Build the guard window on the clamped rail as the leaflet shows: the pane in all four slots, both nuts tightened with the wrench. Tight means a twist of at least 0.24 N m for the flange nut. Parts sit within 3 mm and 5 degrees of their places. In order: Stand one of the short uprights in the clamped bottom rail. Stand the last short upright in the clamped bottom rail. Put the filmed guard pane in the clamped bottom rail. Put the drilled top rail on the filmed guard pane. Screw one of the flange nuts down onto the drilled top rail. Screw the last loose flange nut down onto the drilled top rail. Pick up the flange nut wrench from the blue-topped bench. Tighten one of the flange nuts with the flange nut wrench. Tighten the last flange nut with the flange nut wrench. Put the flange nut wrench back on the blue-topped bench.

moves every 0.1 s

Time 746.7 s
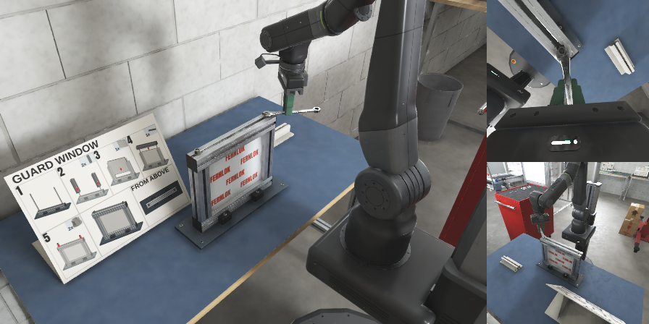C537 R533644504499600501488499599013e565532435

R501499488499518500500
R500499489499517500500
R500499490499514500500
R499499492499510500500
hold
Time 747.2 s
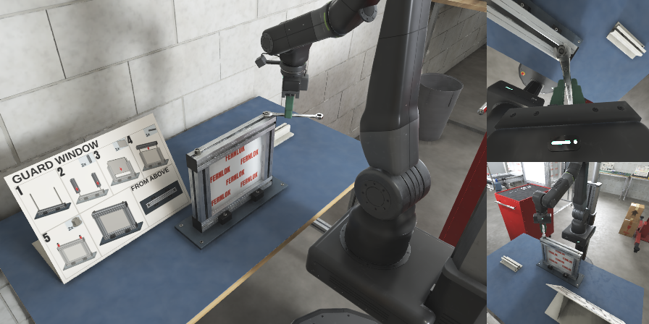C537 R533644500499600501513499599013e567531432

hold
R500499497
R500499499499498500500
R501499501499494500500
R503499504500492500500
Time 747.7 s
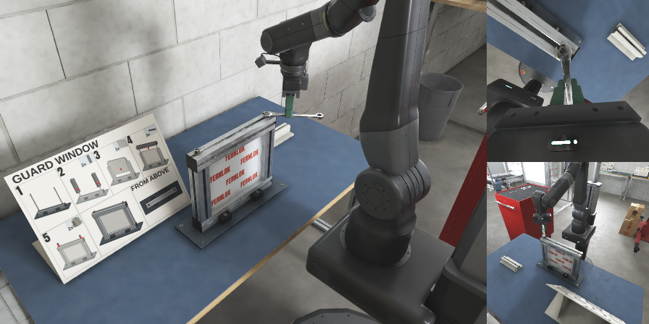C537 R533644501499600500508500600013e566531433

R506499506500491501500
R512496506500493500500
R515492505500496500500
R505482500501494500500
R490474493500488500500
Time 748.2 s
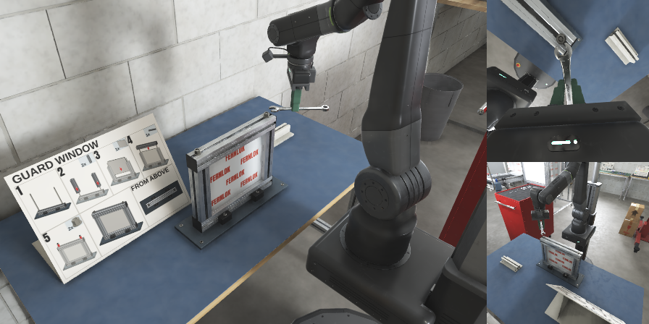C537 R537638503499600500494500600013e569530432

R470472485500480500500
R455475480500473500500
R448479477500469500500
R447483477500469500500
R447491477499469500500
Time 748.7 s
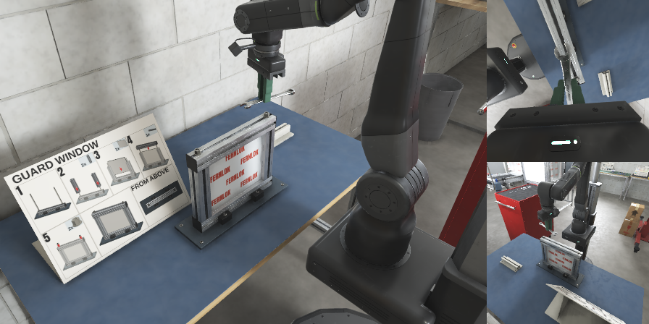C537 R515627493500600500450500586013e567530427

R447498477499468500500
R447507477499468501500
R448514477499469501500
R450519477500470501500
R453522479500471501500
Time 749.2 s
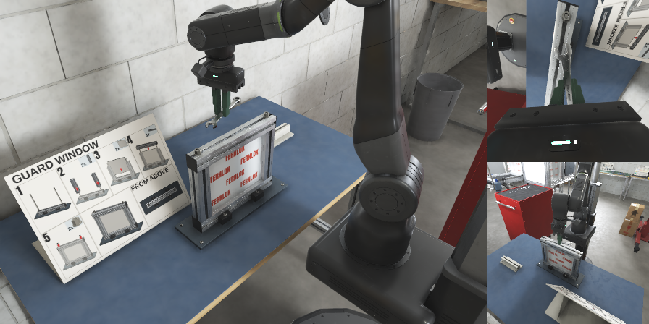C537 R486632480500600500410500544013e553533429

R462522483500477501500
R474522488499484500500
R486519494500491500500
R495515498500497501500
R500508499
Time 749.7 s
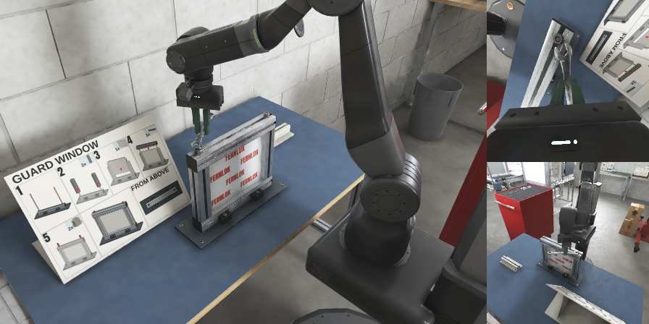C537 R474643474500600499402500519013e541537431

hold
hold
hold
hold
hold
R502499500
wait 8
R501499499500499500500
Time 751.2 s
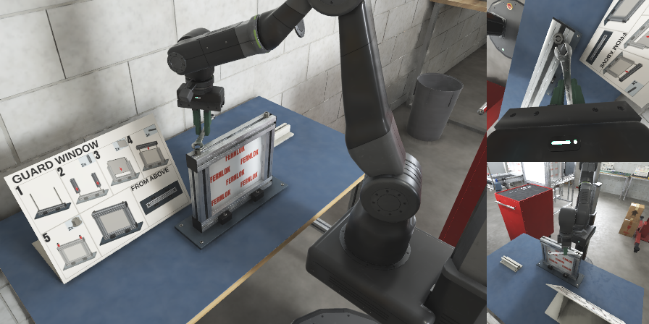C537 R474643475500600499402500519013e541537431

R500500497
R500500495500499500500
R501500495
R501499495
R501499493
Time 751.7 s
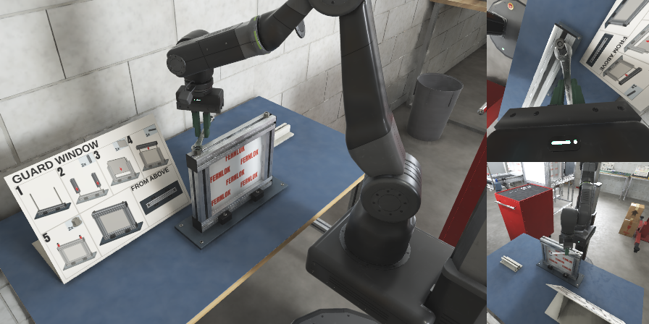C537 R474643472500600499402500517013e541537430

R501499494
R501499494
R501499495
hold
hold
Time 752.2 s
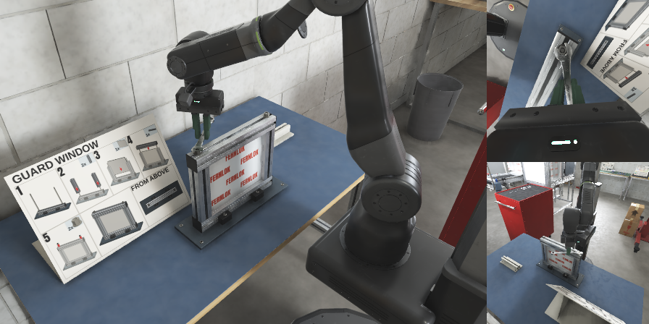C537 R474643470500600499402500517013e542537429

R503499499500504500500
R506499499500509500500
R508499498500514500500
R509499497500516500500
R510499497500517500500
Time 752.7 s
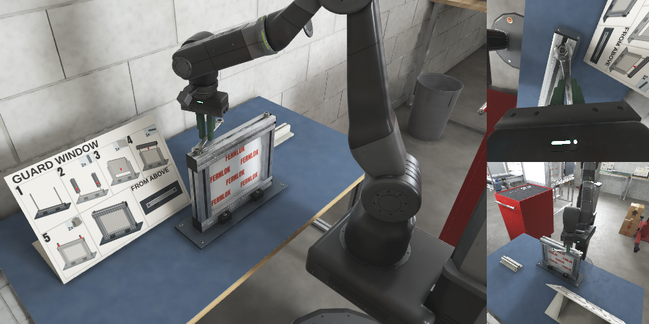C537 R477643469500600499407500538013e544536428

R510499496500517500500
R509499495500518500500
R509499495500518500500
R509499494500518500500
R509499494500518500500
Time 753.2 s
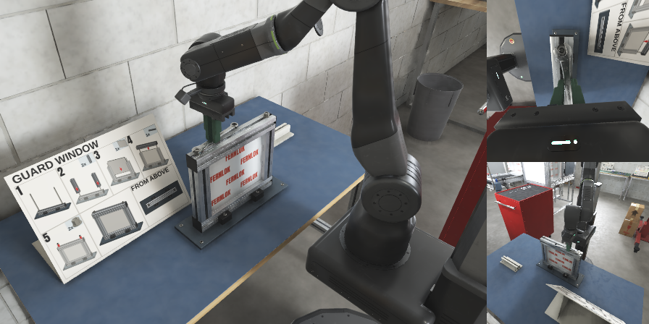C537 R481643467499600500424500565013e548534427

R508499493500518500500
R508499492500518500500
R508499492500518500500
R507499492500518500500
R506499492499516500500
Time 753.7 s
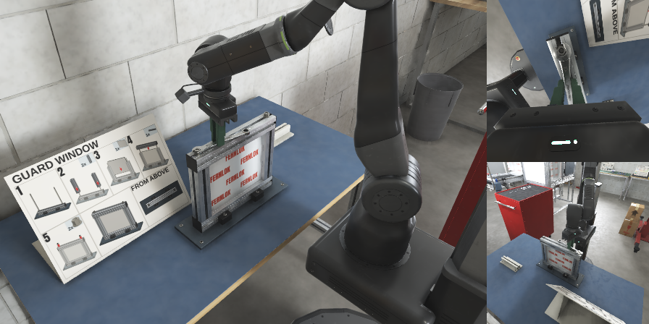C537 R484643464499600500444499583013e551533425

R505499493499513500500
R504499495499508500500
hold
hold
R501499499499499500500
R500499502499495500500
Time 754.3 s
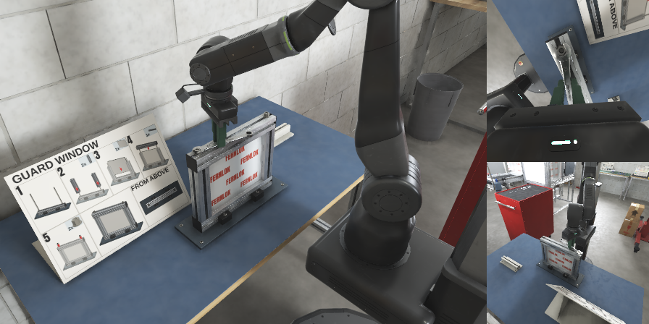C537 R485643463499600500452499588013e552533424

R500499505500492500500
R501499508500491500500
R506497512500493500500
R510494513
R508484505
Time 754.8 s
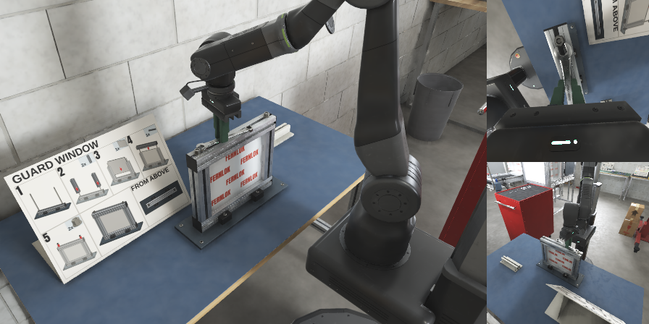C537 R487643467499600499442500581013e553533426

R504475492501499500500
R498474471501498500500
R492478453500498500500
R486482445499498500500
R480485444499498500500
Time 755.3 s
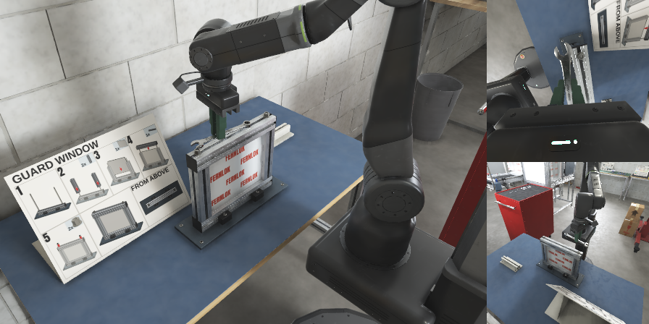C537 R485631454499600500440499580013e562530419

R473489445499498499500
R466494448499498500500
R461503453499498500500
R459512457500498500500
R462528466500497500500
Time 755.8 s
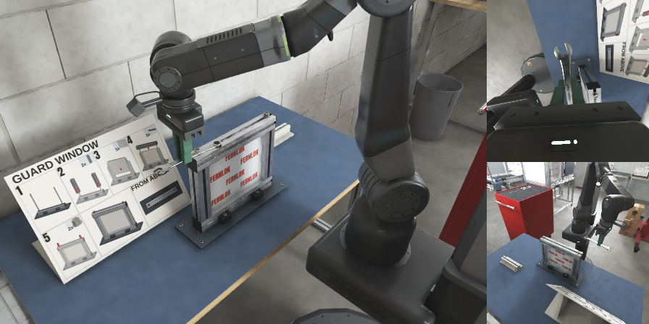C537 R469629426500600500437500578013e550533413

R466542476
R471552486499498501500
R476557492499498501500
R479559494500498501500
R479559495500498500500
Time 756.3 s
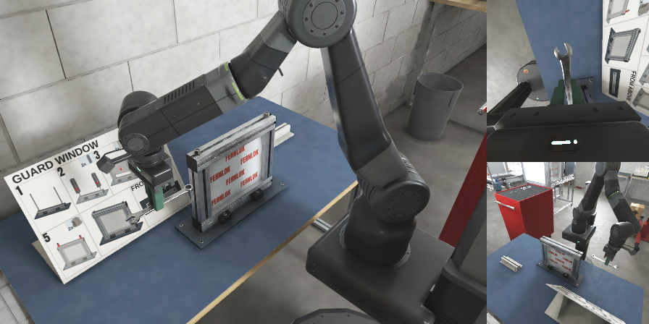C537 R451657415500600500433500575013e526544408

R479559495500498500500
R479559495500498501500
R480558495500498501500
R481556496500498501500
R484551497
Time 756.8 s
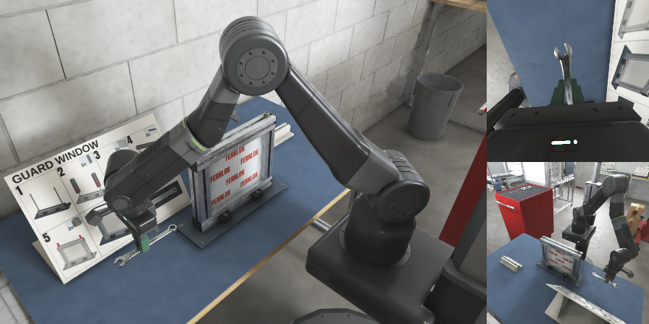C537 R439688412500600500431500572013e503563404

R487544497500499500500
R493537498500499500500
R498532500
R500524500
R501517500
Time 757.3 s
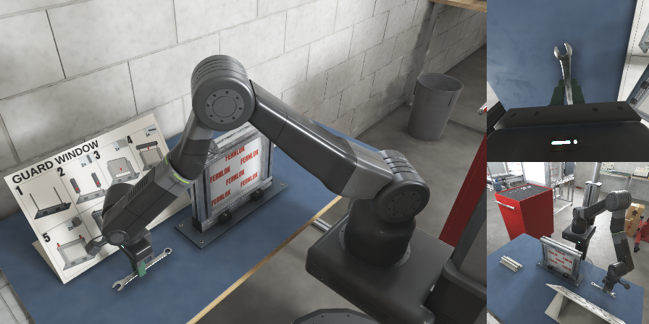C537 R435708411500600500430500571013e492577402

R501511500
R501506501
R501502501
R501500500
hold
hold
